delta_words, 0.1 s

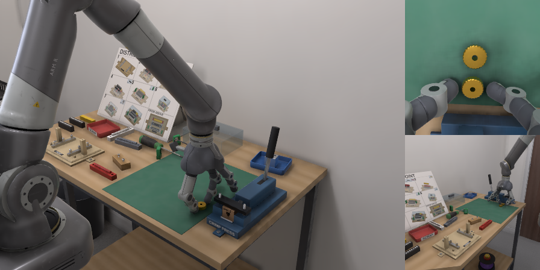R -2 612 896, 0 100 0, 64 0 77, 34, tips 0 -29 176, 30 112 167, 0 27 178, -30 109 169. Camera 637, 0 42 91, 100 0 0

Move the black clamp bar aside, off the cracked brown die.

R right 1 up 30 cw 5 open 15t500493500i500511491m500507500r500513491
